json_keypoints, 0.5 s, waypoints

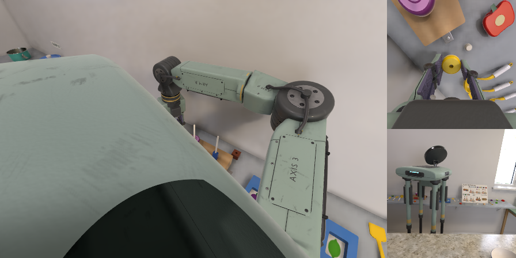R 414 518 64, 0 0 -100, -99 14 0, 39. Base. Camera 202 68 551, 40 59 -70, 83 -56 0
{"arm": {"points": [413.9, 517.3, 184.2, 443.0, 513.5, 64.1, 384.1, 521.7, 64.3]}, "base": [0.0, 0.0, 0.000]}

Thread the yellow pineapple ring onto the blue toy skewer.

{"arm": {"points": [435.3, 479.0, 284.2, 458.2, 489.7, 164.2, 412.6, 467.5, 164.2]}, "base": [-0.2, 0.7, 0.000]}
